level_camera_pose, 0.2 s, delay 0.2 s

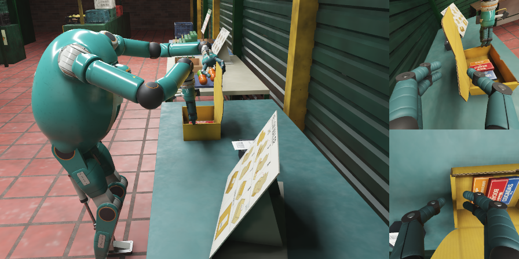R -13 525 1425, 14 99 1, -5 -1 100, 33, tips 0 -25 146, 12 25 146, -12 25 147. L 98 387 1712, 19 39 -90, -93 36 -4, 48, tips 0 33 145, 12 -32 146, -12 -32 147. Base. Camera 1410, 0 37 93, 100 1 0
R497631606514599501495499600033t500500500i500500500m500500500 L525597678519539410407536496048t500500500i500500500m500500500 B500500500

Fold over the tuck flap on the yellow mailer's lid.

R497634606514599501495499600023t500505500i500496501m500495500 L525597673519539410407536496047m500500501
